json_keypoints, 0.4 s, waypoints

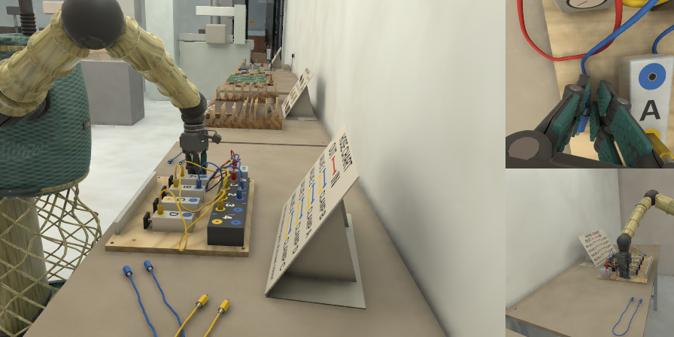R 589 -126 36, 5 -3 -100, -42 -91 0, 12. Base. Camera 748 -1374 501, 1 94 -33, 100 -1 3
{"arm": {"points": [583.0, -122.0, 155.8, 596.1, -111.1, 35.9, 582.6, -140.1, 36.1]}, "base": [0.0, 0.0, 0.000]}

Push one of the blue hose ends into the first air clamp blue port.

{"arm": {"points": [582.2, -123.6, 156.1, 594.4, -114.9, 36.3, 583.0, -139.5, 36.4]}}
